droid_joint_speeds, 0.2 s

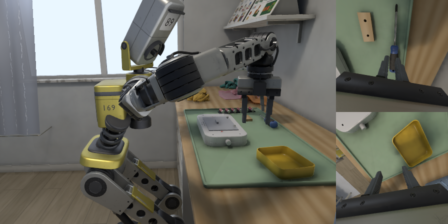R joints 134 61 -114 102 113 -101 -35, 398 -311 163, -1 0 -100, 96 -28 -1, 52. L joints 98 14 -87 50 92 -92 112, 603 108 80, 10 -6 -99, 96 -24 11, 17. Torso joints 231. Base. Camera 136 -999 383, 1 96 -27, 100 -2 -2

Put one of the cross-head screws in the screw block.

[-0.02, 0.01, -0.01, 0.02, -0.02, 0.02, 0.00, 0.52, 0.14, 0.28, -0.03, 0.83, 0.16, -0.16, -1.27, 0.85, 0.011, 0.000, 0.000, 0.00]
